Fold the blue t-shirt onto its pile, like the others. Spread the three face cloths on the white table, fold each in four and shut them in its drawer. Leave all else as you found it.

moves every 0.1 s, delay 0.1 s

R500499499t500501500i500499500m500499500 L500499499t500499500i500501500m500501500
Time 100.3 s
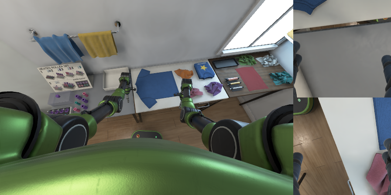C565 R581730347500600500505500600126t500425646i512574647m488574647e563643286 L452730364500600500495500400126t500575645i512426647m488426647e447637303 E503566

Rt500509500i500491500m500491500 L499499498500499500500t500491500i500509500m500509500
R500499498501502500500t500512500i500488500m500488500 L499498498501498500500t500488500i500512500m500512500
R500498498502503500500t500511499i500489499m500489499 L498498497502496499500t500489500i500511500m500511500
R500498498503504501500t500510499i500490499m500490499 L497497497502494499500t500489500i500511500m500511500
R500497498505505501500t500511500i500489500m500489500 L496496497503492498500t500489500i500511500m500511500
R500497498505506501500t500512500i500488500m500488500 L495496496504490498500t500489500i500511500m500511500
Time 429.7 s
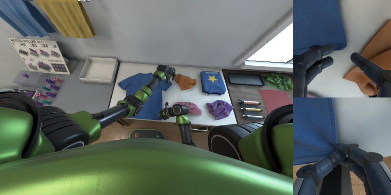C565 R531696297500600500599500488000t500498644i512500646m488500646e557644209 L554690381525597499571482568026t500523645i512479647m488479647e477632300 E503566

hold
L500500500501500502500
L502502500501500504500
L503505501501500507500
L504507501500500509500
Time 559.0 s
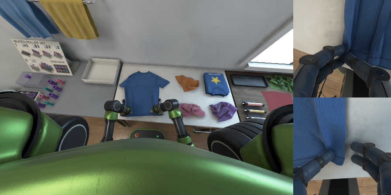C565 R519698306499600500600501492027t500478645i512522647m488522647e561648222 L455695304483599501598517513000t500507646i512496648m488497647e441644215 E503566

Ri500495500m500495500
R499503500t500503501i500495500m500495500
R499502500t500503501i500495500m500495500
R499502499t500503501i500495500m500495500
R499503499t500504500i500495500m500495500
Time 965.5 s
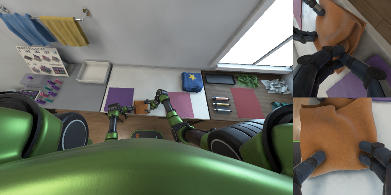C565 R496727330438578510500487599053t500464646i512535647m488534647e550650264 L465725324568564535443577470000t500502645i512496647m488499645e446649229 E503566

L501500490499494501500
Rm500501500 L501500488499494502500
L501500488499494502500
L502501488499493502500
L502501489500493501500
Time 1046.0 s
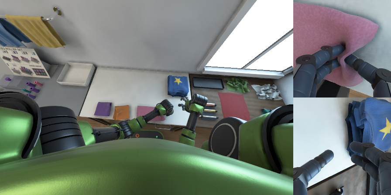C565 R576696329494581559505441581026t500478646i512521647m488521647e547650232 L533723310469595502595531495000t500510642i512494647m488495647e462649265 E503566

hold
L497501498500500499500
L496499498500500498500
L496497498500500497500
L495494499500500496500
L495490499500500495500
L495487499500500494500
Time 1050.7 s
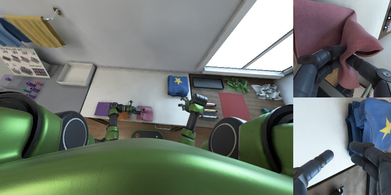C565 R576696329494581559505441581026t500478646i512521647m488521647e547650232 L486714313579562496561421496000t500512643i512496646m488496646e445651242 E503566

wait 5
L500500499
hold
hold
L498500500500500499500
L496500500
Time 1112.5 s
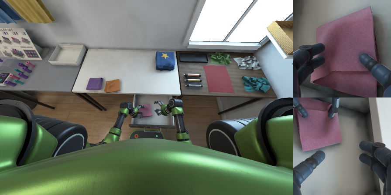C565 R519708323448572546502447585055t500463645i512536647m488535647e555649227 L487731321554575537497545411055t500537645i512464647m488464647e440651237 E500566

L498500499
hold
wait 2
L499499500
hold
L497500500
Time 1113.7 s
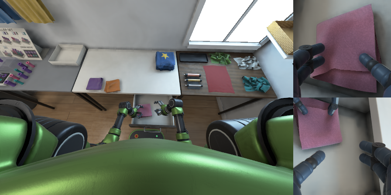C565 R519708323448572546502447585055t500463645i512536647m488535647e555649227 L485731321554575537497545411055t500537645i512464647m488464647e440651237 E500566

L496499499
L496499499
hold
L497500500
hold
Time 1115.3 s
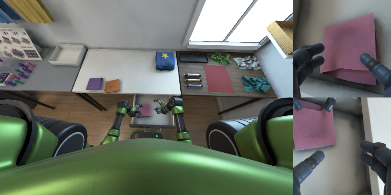C565 R518703326448570549502444583057t500462645i512536647m488537647e555649228 L484722321554575538497547412057t500538645i512464647m488463647e440650234 E500566

R495487512503500500500 L503470513506500500500
R494488513503500500500 L503470517506500499500
R494489514503500500500 L503470519506500499500
R494489515503500500500 L502471520506500499500
R494489517503500500500 L501473521506500500500
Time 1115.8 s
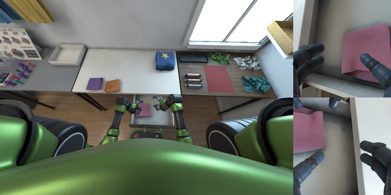C565 R516697332448568552502440580057t500462645i512537647m488537647e555650232 L485709328554571544498554416057t500538645i512464647m488463647e440650234 E500566

R493489519503500500500 L500474523506500500500
R492490521503500500500 L499475525506500500500
R492490522504500500500 L499476527506500500500
R492491523504500500500 L498477529506500500500
R492492522503500500500 L498479528505500500500
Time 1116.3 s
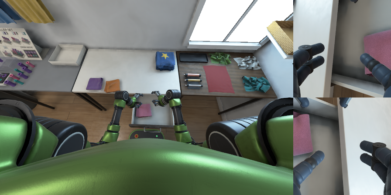C565 R513692342448565556502436577057t500462645i512537647m488537647e555651239 L485697339554567550498561421057t500538645i512464647m488463647e441651240 E500566

R493493519503500500500 L498482525505500500500
R494495514 L499487519504500500500
R496496510 L499491513
R498498505501500500500 L499495507
hold
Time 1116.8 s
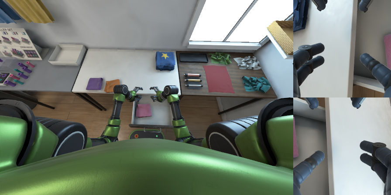C565 R510690350449563558502433575057t500462645i512537647m488537647e554652246 L485690350554564555497566425057t500538645i512464647m488463647e442652247 E500566

R500499500
hold
hold
B500503500
B500511500
B500523500
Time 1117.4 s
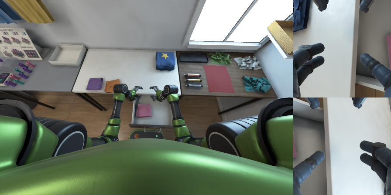C565 R509690351448563558502433574057t500462645i512537647m488537647e553652247 L484690351554564555497567425057t500538645i512464647m488463647e442652248 E500566

L497499499501500499500 B500535500
B500545500
B500552500
B500558501
B500562501
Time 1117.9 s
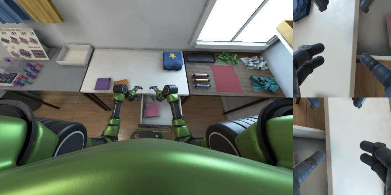C565 R509690351448563558502433574057t500462645i512537647m488537647e557652247 L484689350555563555498567426057t500538645i512464647m488463647e446652248 E500566

B500563500
B501561500
B501557500
B500551500
B500543500
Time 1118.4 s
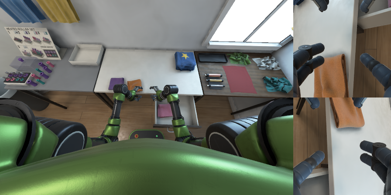C565 R510690351449563558502433574057t500462645i512537647m488537647e558652247 L485689350555563555498567426057t500538645i512464647m488463647e446652248 E500566

B500533500
B500522500
B500510501
hold
hold
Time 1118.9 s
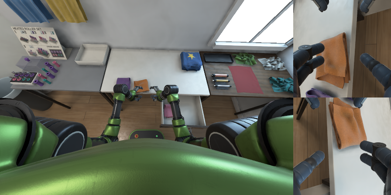C565 R511690351449563558502433574057t500462645i512537647m488537647e555652247 L486689351555563555498567426057t500538645i512464647m488463647e444652248 E500566

hold
hold
L498500499
hold
hold
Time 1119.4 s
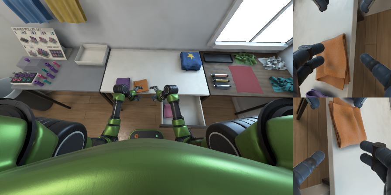C565 R510690351449563558502433574057t500462645i512537647m488537647e554652247 L485690351555563555498567426057t500538645i512464647m488463647e443652248 E500566

hold
R500501501 L500501500
R498502503499500500500 L498503501499500500500
R496504506498500500500 L496506503497500500500
R495506508497500500500 L495508505496500500500
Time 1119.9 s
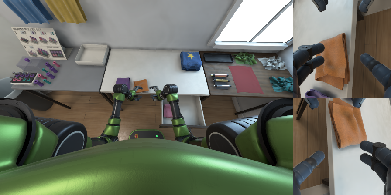C565 R509690352448563558502433575057t500462645i512537647m488537647e554652248 L484690351555563555498567425057t500538645i512464647m488463647e442652248 E500566

R494508510496500500500 L495510507496500500500
R494508511496500500500 L495511507496500500500
R494509511496500500500 L495511507496500500500
R494509511496500500500 L495510507496500500500
R494509511496500500500 L494510506496500501500
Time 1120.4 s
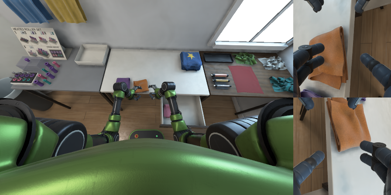C565 R507694356448567554502438579057t500462645i512537647m488537647e552652255 L482695354555567550498561421057t500538645i512464647m488463647e443652253 E500566

R494508511496500500500 L494511506495500501500
R494508511496500500500 L495511506495500501500
R494508510497500500500 L495510506496500500500
R495506508498500500500 L496508505497500500500
R497504506498500500500 L497506503
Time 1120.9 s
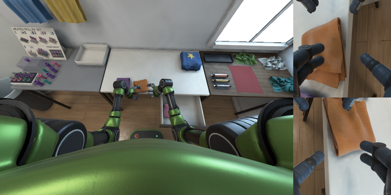C565 R504699361448570550502443582057t500462645i512537647m488537647e551651263 L479701357555570546497556417058t500538645i512464647m488463647e444651259 E500566

hold
hold
R500500499
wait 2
L500500501499499500500
L501500502
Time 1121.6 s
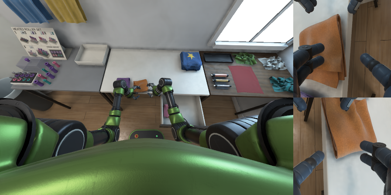C565 R503699363448570549502444583057t500462645i512537647m488537647e550651266 L479702358554571545497555416058t500538645i512464647m488463647e444651261 E500566

L502501503498498500500
L502502504497498500500
L502503505496497500500
L502504505496496500500
L502504505496496500500
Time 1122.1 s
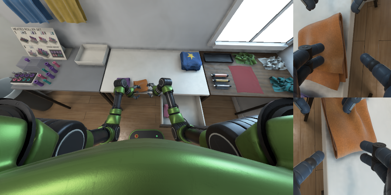C565 R503699363448570549502444583057t500462645i512537647m488537647e550651266 L479703360553573544500552414058t500538645i512464647m488463647e444651264 E500566

L501505504496496500500
L501505503496496500500
L500506502497497500500
L500506501
L499507500
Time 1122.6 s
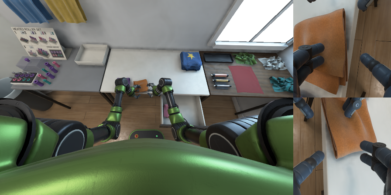C565 R503699363448570549502444583057t500462645i512537647m488537647e550650265 L480705362551575542505546411058t500538645i512464647m488463647e444650268 E500566

L498505500
L497502500
L496500499
L496499498
L495499498
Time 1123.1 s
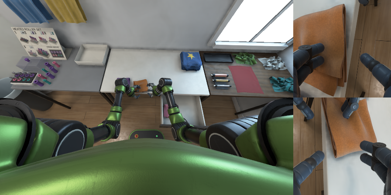C565 R503699363448570549502444583057t500462645i512537647m488537647e550651265 L479707362550575542506546411058t500538645i512464647m488463647e444650268 E500566

L495500498
L494500497
L494500497
L494499497
L495499498
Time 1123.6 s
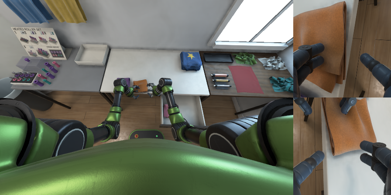C565 R503699363448570549502444583057t500462645i512537647m488537647e550650265 L476708361550575542506546411058t500538645i512464647m488463647e444650267 E500566

L496499498
L497499498
hold
hold
hold
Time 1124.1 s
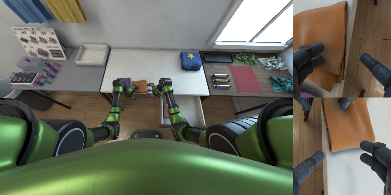C565 R503699363448570549502444583057t500462645i512537647m488537647e550650265 L475707361550575542506546411058t500538645i512464647m488463647e443650267 E500566

R499500500499499500500 L500498500
R496500500497498500500 L500497500
R493501501494497500500 L500495499
R491503502492496500500 L500495499
R490505501491495500500 L499495499499500500500
R490505501492496500500
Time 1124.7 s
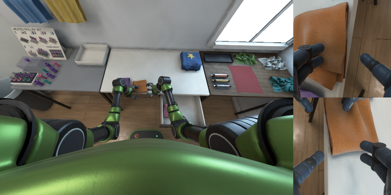C565 R501700363447573543499449586057t500462645i512537647m488537647e549650270 L475706361550575542506546411058t500538645i512464647m488463647e443650267 E500566

R490506500495497500500 L497497500
R490508499 L496498499499501500500
R492508499 L495499499
R494508499 L495500499499501500500
R497508499 L497501500
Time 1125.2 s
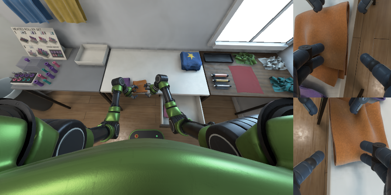C565 R496704363445576535496456590057t500462645i512537647m488537647e547648276 L473705361551576541505544411058t500538645i512464647m488463647e443650267 E500566

R498507499 L498502500
R499506499 L499504499
R500505499 L499505499
R500504499 L500505499
hold
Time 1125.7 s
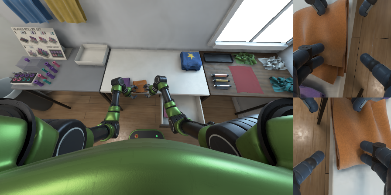C565 R495707363445576535496456590058t500462645i512537647m488537647e546648276 L472707361551576540505544410058t500538645i512464647m488463647e443650268 E500566

L501502499
hold
Rm500499500 L500500499
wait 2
R500500499 L500500498501501500500
R500500498501500500500
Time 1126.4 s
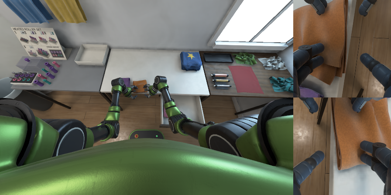C565 R495708363445576535496456590057t500462645i512537647m488537647e546648276 L472708361551576540505544410058t500538645i512464647m488463647e443650268 E500566

R500501496503501500500 L500500497502501500500
R500501495504501500500m500500499 L500500497504501500500
R500501494505501500500 L500501496505501500500
R500501493506501500500 L500501495506501500500
R500502493507501501500m500500501 L500502495507501500500m500501500
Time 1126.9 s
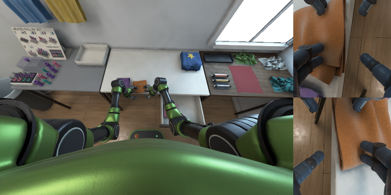C565 R495708362446575539496452588057t500462645i512537647m488537646e547649273 L472708360552574542503548412058t500538645i512464647m488462647e443650266 E500566

R500503493509501501500m500500501 L500503495509501500500
R500503493510502500500 L500503496510501500500
R500503493511502500500 L500504495511501501500
R499503493511501500500 L499503495512501501500m500502500
R499503493512501500500 L500504495512502500500
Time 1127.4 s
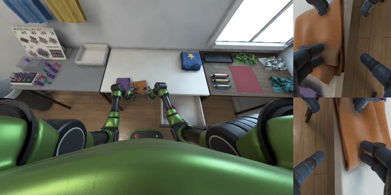C565 R495710360446568550499441580058t500462645i512537647m488537647e549651264 L472710359552568551502559420058t500538645i512464647m488462647e443651258 E500566

R500504494513501500500 L500504496513501500500
R500504494514502500500 L500504497513501500500
R500504495514502501500 L499504496514501500500
R500504495514501500500 L499504497514501500500
R500504495514501500500 L500505497514501500500
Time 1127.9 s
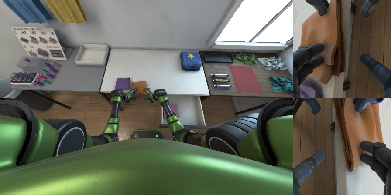C565 R495711358448557563500426567058t500462645i512537647m488537647e552652254 L472711358553557563500574433058t500538645i512464647m488463647e443652249 E500566

R500504494514501500500 L500504497514501500500
R500504495513502500500 L500504498513501500500
R500503496511501500500 L500503498511501500500
R500502497509501500500 L500502498508501500500
R500501498506501500500 L500501498506501500500
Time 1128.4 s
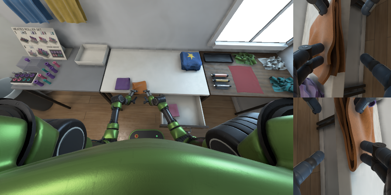C565 R495713357449543575501414550058t500462645i512537647m488537647e555652247 L472713357555543572499586450058t500538645i512464647m488463647e443652243 E500566

hold
R500500499501500500500 L500500499
hold
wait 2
R500498499
R500497499
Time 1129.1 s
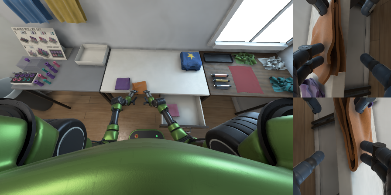C565 R495713356449539577501411546058t500462645i512537647m488537647e555652245 L472713357555539574498589454058t500538645i512464647m488463647e443651241 E500566

R500496500499500500500
R499495501497500500500
R499495503496500500500
R500495505495500500500
R500496507495500501500
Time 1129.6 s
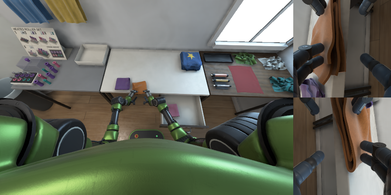C565 R494712357449541576501412548057t500462645i512537647m488537647e555652246 L472713357555539574498589454058t500538645i512464647m488463647e443651241 E500566

R500497509495500501500
R500499507495500500500
R500500505496500500500
R500502503
R500504501499500500500
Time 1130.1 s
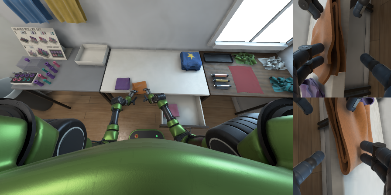C565 R494711360449547572502416555057t500462645i512537647m488537647e553652251 L472713357555539574498589454058t500538645i512464647m488463647e443651241 E500566

R500504500
R500503500
R500502499
R501501498501500500500
R501501496502500500500
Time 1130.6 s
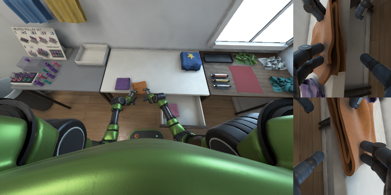C565 R494713361449547572502417556057t500462645i512537647m488537647e553652252 L472713357555539574498589454058t500538645i512464647m488463647e443651241 E500566

R500501495504500500500
R500501494504500500500
R500501493504500500500
R500500494504500500500
R500500494504500500500
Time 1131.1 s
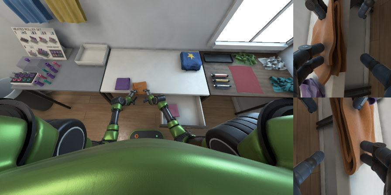C565 R495714359449544574502414552058t500462645i512537647m488537647e554652249 L472713357555539574498589454058t500538645i512464647m488463647e443651241 E500566

R500500494504500500500
R500501494504500500500
R500500495504500500500 Lm500501500
hold
R500500498
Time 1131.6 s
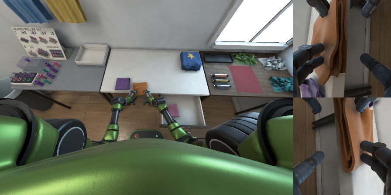C565 R494714357449539577502411546058t500462645i512537647m488537647e555652246 L472713357555539574498589454058t500538645i512464647m488463647e443651241 E500566

hold
hold
hold
R501498499t500504500i500496500m500496500 L500498500t500496500i500504500m500505500
R501496500t500505500i500495500m500495500 L500497501t500495500i500505500
R500495501t500505500i500495500m500495500 L500495502t500495500i500505500m500505500
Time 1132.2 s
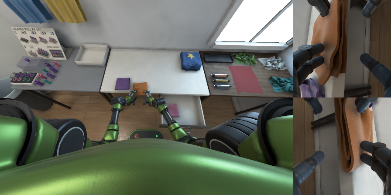C565 R494714356449538577502411546056t500463645i512536647m488537647e555652245 L472713357555539574498589454056t500538645i512464647m488464647e443651241 E500566

R500494502t500505500i500495500m500494499 L500494502t500495500i500505500m500505500
R500494502t500505500i500495500m500494499 L500494502t500495500i500505500m500505500
R500494502t500505500i500495500m500495500 L500494501t500495500i500505500m500505500
R500494502t500505500i500495500m500495500 L500494501t500495500i500506500m500505500
R500493502t500505500i500495500m500495500 L500493502t500495500i500506500m500505500
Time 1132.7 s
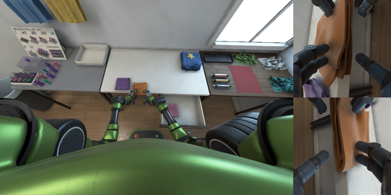C565 R494712357449539577502411546041t500471645i512529647m488529646e555652246 L472711358555539574498589454041t500530645i512472647m488471647e443652242 E500566

R501493502t500505500i500495500m500495500 L500494502t500495500i500506500m500505500
R501494502t500505500i500495500m500495500 L500494502t500495500i500506500m500505500
R500495501t500505500i500495500m500495500 L501494501t500495500i500506500m500505500
R500495501t500505500i500495500m500495500 L501495501t500495500i500506500m500505500
Rt500505500i500495500m500495500 Lt500495500i500506500m500506500
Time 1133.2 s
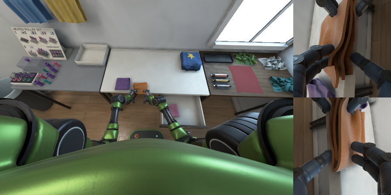C565 R495709358449539577502411546026t500478645i512521647m488522647e555652246 L472708359555539574498589454026t500522645i512480647m488478647e443652242 E500566

Rt500505500i500495500m500495500 L500498500t500495500i500506500m500506500
Rt500505500i500495500m500495500 Lt500494500i500507500m500506500
Rt500505500i500495500m500495500 Lt500494499i500507499m500507499
Rt500505500i500494500m500495500 Lt500499499i500508499m500508499
Rt500505500i500494500m500495500 Lt500499499i500505498m500508499
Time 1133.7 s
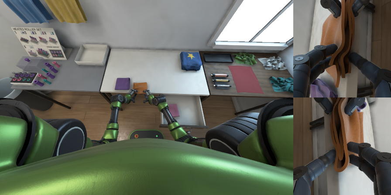C565 R495708359449539577502411546013t500485646i512515647m488515647e555652246 L472708360555539574498589454018t500519647i512485648m488483648e443652242 E500566

Rt500506500i500493500m500494500 Lm500508499
Rt500507499i500492499m500493499 Lm500509499
Rt500502499i500491498m500492499 Lt500497499
Ri500495498m500492499 Lt500489496i500509497m500510496
Rm500491498 Lt500479491i500516493m500516492
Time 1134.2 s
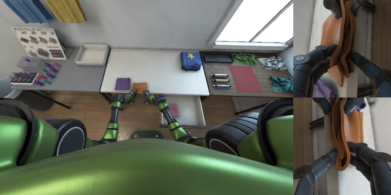C565 R495708359449538577502411546008t500487647i512512649m488512648e555652246 L472708360555539574498589454018t500522647i512486648m488487649e443652242 E500566

Rm500491498 Lt500471486i500522489m500523488
Rt500508497i500493497m500493497 Lm500522489
Rt500518492i500485494m500486493 Lt500480490i500517492
Rt500526487i500479490m500479489
R500499499t500528485i500477489m500477488 L500499499
R500497499 L500498499
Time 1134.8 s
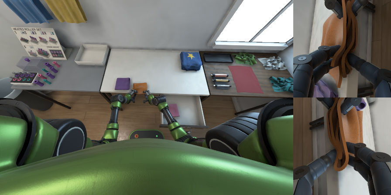C565 R494708359449538577502411545005t500487646i512510647m488508648e555652246 L472708360555539574498589455005t500514643i512492645m488491647e443652242 E500566

R500495499t500527485 L500496498
R501493499499500500500 L500493498499500500500
R501491498498500500500 L500491498498500500500
R501489498498500500500 L500489498497500500500
R500487497497500500500 L500487497497500500500
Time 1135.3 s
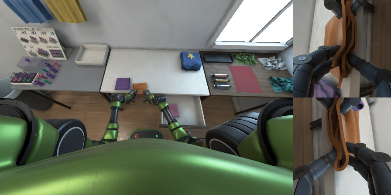C565 R495706359449540576502412547004t500487646i512509647m488508647e555652246 L472705359555540573498588453005t500514643i512492645m488491646e443652242 E500566

R500485497497500500500 L500485497497500500500
R500483496497500500500 L499483496497500500500
R501482495497500500500 L500482495497500500500
R501481494496500500500 L500481494496500500500
R501481494495500500500 L500481493495500500500
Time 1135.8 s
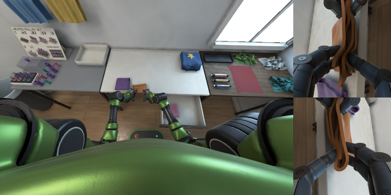C565 R495699357449543574502414551004t500487646i512509647m488508647e555652245 L472698358555544571498586448005t500514643i512492645m488491646e443652241 E500566

R500481493495500500500 L500480492495500500500
R501480492494500500500 L500480492494500500500
R501479490494500500500 L501480491494500500500
R502479489494500500500 L502480489494500500500
R502481489494500500500 L502481488494500500500
